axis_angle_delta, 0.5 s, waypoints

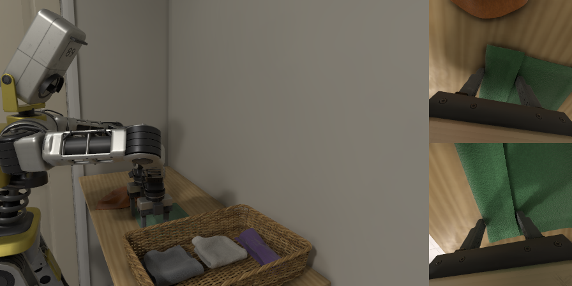R 402 -119 18, -1 0 -100, 100 6 -1, 65. L 394 46 17, 0 0 -100, 100 7 0, 65. Base. Camera 181 -1028 532, 43 88 -21, 90 -43 4

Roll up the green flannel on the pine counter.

right position: -1.0 0.0 0.1; rotation: 0.25 0.26 0.93 0.1; gripper: 5.2
left position: -1.0 0.0 0.0; rotation: -0.84 0.38 -0.40 0.1; gripper: 5.2
base: 0.0 0.0 0.0
